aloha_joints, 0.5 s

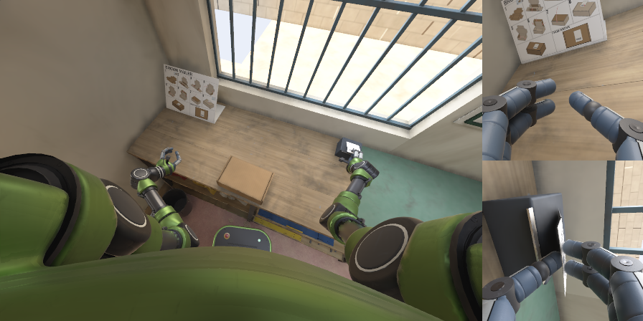R joints 38 20 61 13 -50 -25, 652 -587 112, 90 -31 -30, 29 -9 95, 0, tips 0 -8 144, 12 9 146, -12 8 146. L joints 50 -7 96 57 -87 -10, 504 435 161, 95 8 -31, -8 -87 -48, 13, tips 0 15 145, 12 -15 146, -12 -14 146. Torso joints 738. Base. Camera 96 7 925, 46 6 -88, 12 -99 0
[0.873, -0.114, 1.682, 0.989, -1.518, -0.175, 0.10, 0.000, 0.015, 0.145, 0.012, -0.015, 0.146, -0.012, -0.014, 0.146, 0.663, 0.342, 1.067, 0.227, -0.876, -0.440, 0.00, 0.000, -0.008, 0.144, 0.012, 0.009, 0.146, -0.012, 0.008, 0.146, 0.738, 0.000, 0.000, 0.000]

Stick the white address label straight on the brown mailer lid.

[0.873, -0.114, 1.682, 0.989, -1.518, -0.175, 0.11, 0.000, 0.016, 0.146, 0.012, -0.015, 0.147, -0.012, -0.015, 0.147, 0.639, 0.197, 1.486, 0.185, -1.148, -0.355, 0.00, 0.000, -0.007, 0.144, 0.012, 0.009, 0.146, -0.012, 0.009, 0.146, 0.738, 0.000, 0.000, 0.000]
